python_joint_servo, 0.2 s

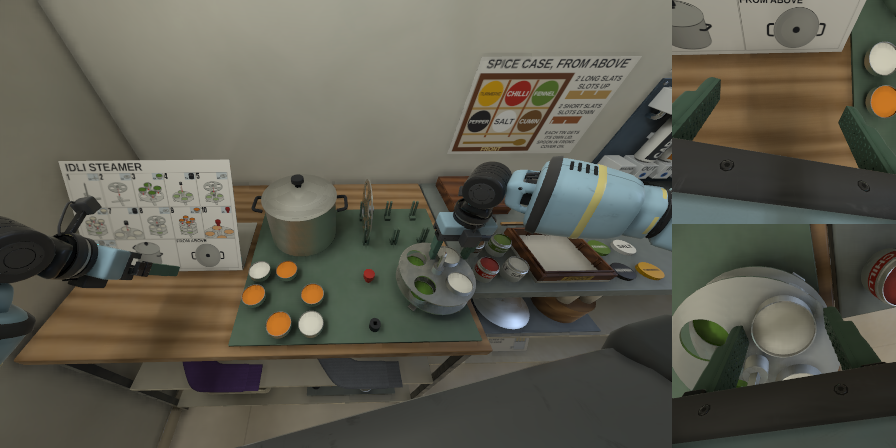R joints 105 64 -97 103 85 -78 51, 468 -371 98, 0 1 -100, -20 -98 -1, 70. L joints 52 47 -20 113 56 -89 9, 530 304 163, 46 -22 -86, -43 -90 0, 110. Torso joints 455. Base. Head -12 45. Camera 164 -17 573, 69 -15 -71, -21 -98 0
right.servo_j([1.832, 1.125, -1.700, 1.800, 1.481, -1.360, 0.892])
right.gripper.move(0.070)
left.servo_j([0.913, 0.817, -0.355, 1.975, 0.977, -1.549, 0.150])
left.gripper.move(0.110)
torso.move(0.455)
base.move(0.000, 0.000, 0.000)
head.move(-0.211, 0.783)

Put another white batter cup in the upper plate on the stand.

right.servo_j([1.841, 1.128, -1.694, 1.805, 1.488, -1.374, 0.892])
